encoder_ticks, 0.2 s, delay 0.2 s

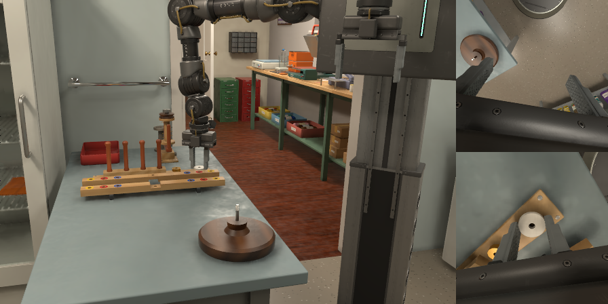R joints -5 92 -83 107 -2 -15 77, 82 -590 849, 0 0 -100, -25 97 0, 37. L joints 128 -3 -102 128 -56 22 -137, 317 -1 1215, 0 0 -100, 0 100 0, 110. Torso joints 894. Base. Camera 1266 197 1300, -84 -48 -27, -50 87 1
1993,3099,1105,3268,2023,1880,2919,37,3503,2016,890,3501,1416,2295,492,110,894,0,0,2048

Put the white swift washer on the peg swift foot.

2049,3150,1199,3422,1860,1791,3006,28,3503,2016,890,3499,1415,2296,491,110,894,0,0,2048
